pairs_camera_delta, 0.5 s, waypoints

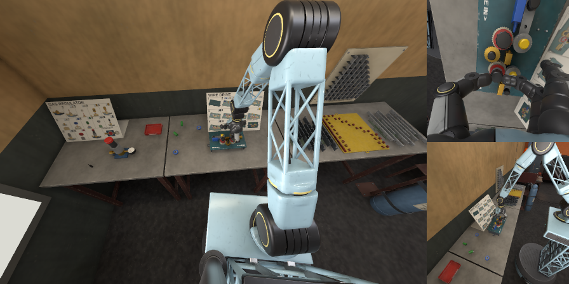R 138 -35 1004, 0 57 82, -21 -80 56, 18, tips 0 -24 158, 30 96 176, 0 17 161, -30 95 176. Base. Camera 1769, 0 -56 -83

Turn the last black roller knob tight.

position x=+3 y=+0 z=+1 rotation rx=+0.2 ry=+33.4 rz=+48.2 grip=-15 thumb thumb_x=+0 thumb_y=+10 thumb_z=-6 index index_x=+0 index_y=+1 index_z=-1 middle middle_x=+0 middle_y=-17 middle_z=-10 ring ring_x=+0 ring_y=+0 ring_z=+0
